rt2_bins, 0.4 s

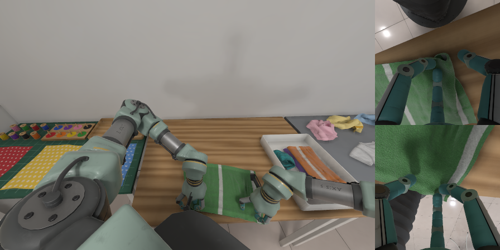R 431 -34 812, 0 0 -100, 28 -96 0, 32, tips 0 -48 147, 10 6 147, -10 6 147. L 306 182 812, -12 -10 -99, -75 66 3, 32, tips 0 47 147, 10 -6 147, -11 -7 148. Base. Head 37 39. Camera 94 53 1441, 62 47 -63, 61 -80 0

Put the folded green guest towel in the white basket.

0 128 128 137 128 128 124 198 128 128 128 128 128 128 128 128 128 128 129 137 128 128 132 196 128 128 128 128 128 128 128 128 128 128 128 128 128 128
